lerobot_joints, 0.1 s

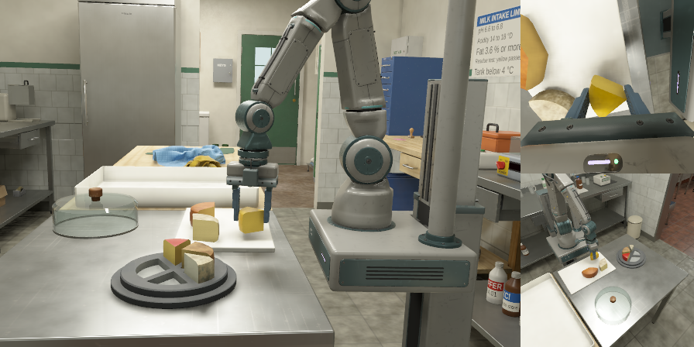R joints 6 5 23 144 -5 31 120, 331 79 60, 1 0 -100, -99 16 -1, 57. Torso joints 518. Camera 356 1150 345, -4 -98 -17, -100 3 3
{"j1.pos": 5.9, "j2.pos": 5.1, "j3.pos": 23.2, "j4.pos": 144.4, "j5.pos": -4.6, "j6.pos": 30.7, "j7.pos": 120.2, "grip.pos": 52, "t1.pos": 518.0}

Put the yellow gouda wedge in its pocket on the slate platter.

{"j1.pos": 5.3, "j2.pos": 1.5, "j3.pos": 25.3, "j4.pos": 139.0, "j5.pos": -1.5, "j6.pos": 39.3, "j7.pos": 110.8, "grip.pos": 50, "t1.pos": 518.0}
